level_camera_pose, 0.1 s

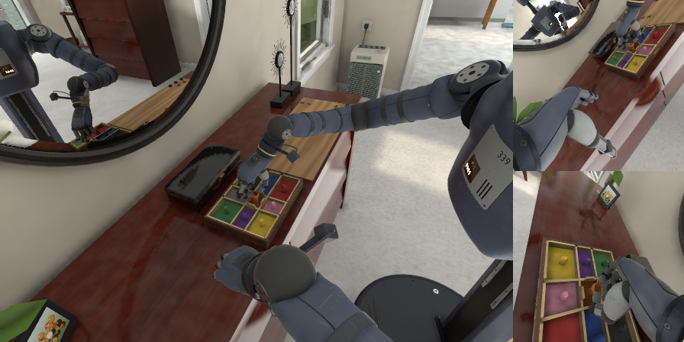R -60 625 615, 0 100 0, -89 0 -45, 9, tips 18 30 107, 18 63 108, 6 45 65, -10 42 57, -22 41 52. L -50 510 262, 0 100 0, 64 0 -77, 96, tips 15 12 123, 21 -106 124, 4 -106 125, -13 -107 122, -28 -104 102. Base. Camera 1461, -6 65 76, 100 9 0
R485656404500600500411500455009t500500500i500500500m500500500r500500500l500500500 L487627316500600500564500423096t500500500i500500500m500500500r500500500l500500500 B500500500

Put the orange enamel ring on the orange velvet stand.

R485657404500600500411500455000t500503498i501495498
